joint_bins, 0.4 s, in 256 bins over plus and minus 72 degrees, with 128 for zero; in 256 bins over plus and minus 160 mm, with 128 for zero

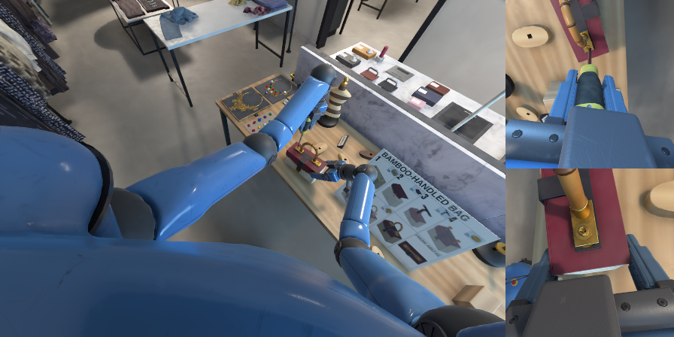R joints 8 18 72 42 -76 -76, 613 -145 942, 32 62 -72, 88 -47 0, 83. L joints -22 57 50 0 -107 -127, 673 -21 1138, 1 0 -100, -52 85 0, 31. Torso joints 810. Base. Head 18 60. Camera 94 21 1719, 47 15 -87, 31 -95 0

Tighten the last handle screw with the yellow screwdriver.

128 128 128 128 128 128 212 126 123 138 128 121 213 1 128 128 128 128 128 128
